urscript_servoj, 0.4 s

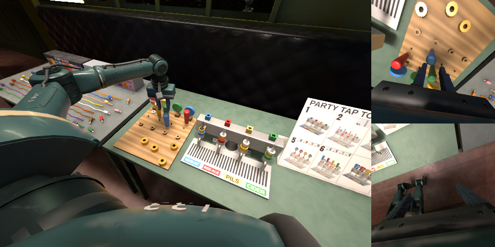R joints 9 111 12 121 -61 97 -147, 309 -368 384, 0 0 -100, 0 -100 0, 110. L joints 72 61 -77 81 79 -83 -137, 510 414 147, 5 3 -100, -40 92 0, 31. Torso joints 437. Base. Head 32 45. Camera 99 42 587, 60 37 -71, 52 -85 0
servoj([0.1522, 1.9347, 0.2160, 2.1139, -1.0671, 1.6856, -2.5576]) # right
rq_move(0) # right
servoj([1.2491, 1.0637, -1.3518, 1.4183, 1.3831, -1.4421, -2.3830]) # left
rq_move(184) # left
set_torso([0.437])
set_base([0.000, 0.000, 0.0000])
set_head([0.5512, 0.7859])

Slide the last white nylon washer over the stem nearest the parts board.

servoj([0.1529, 1.9371, 0.2185, 2.1116, -1.0635, 1.6874, -2.5586]) # right
servoj([1.2086, 1.2383, -1.3603, 1.5871, 1.2272, -1.1804, -2.4151]) # left
set_torso([0.436])
set_head([0.5499, 0.7860])
